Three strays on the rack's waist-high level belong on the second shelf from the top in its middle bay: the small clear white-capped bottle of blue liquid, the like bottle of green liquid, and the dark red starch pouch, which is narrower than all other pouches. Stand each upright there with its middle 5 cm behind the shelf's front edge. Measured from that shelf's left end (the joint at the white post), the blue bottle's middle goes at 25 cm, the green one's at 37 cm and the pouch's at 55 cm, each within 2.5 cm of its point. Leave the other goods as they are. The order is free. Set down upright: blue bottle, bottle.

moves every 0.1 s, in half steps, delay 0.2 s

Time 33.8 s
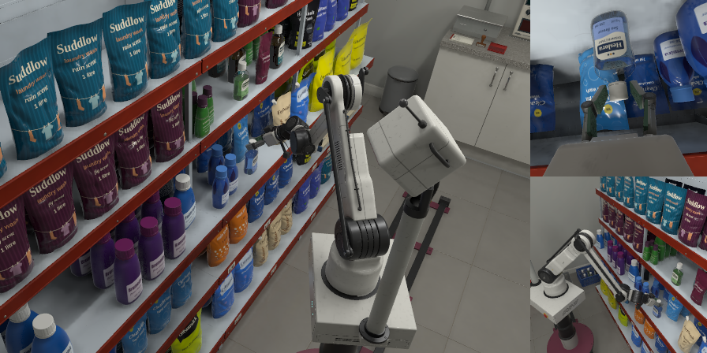C539 R511831718432563537452500412037e574706615

hold
hold
R500490500
R502470498
R507440495
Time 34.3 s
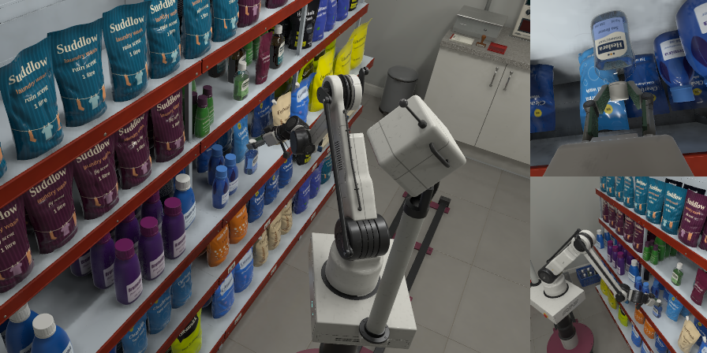C539 R511831718432563537452500412033e574706615

R518412491
R524390488
R527376486
R522370488
R516368491
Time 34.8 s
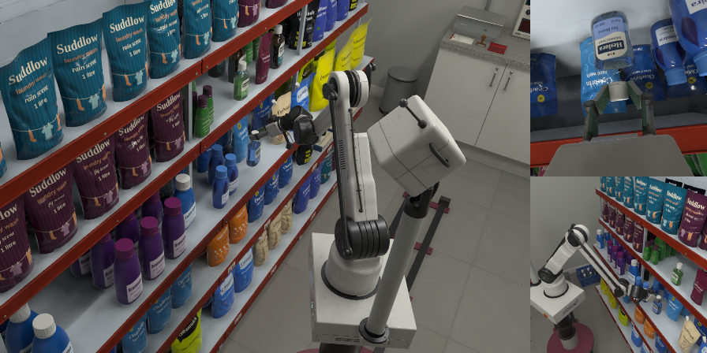C539 R513816717432564537452500412033e576698608

R509366495
R503366496
R499366496
R494366489
R485368479
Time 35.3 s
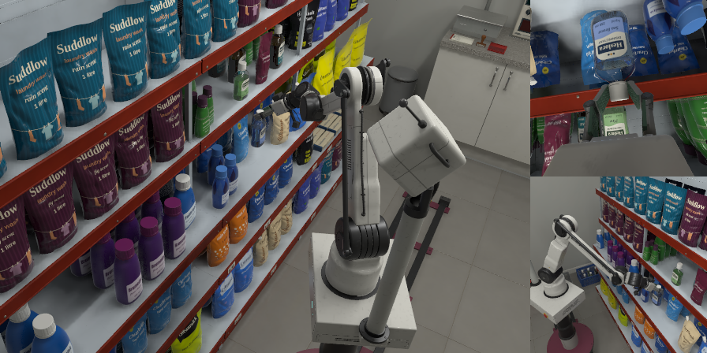C539 R516789715432564536452500412033e581686591

R477372468
R469378456
R463384445
R458392438
R456398436
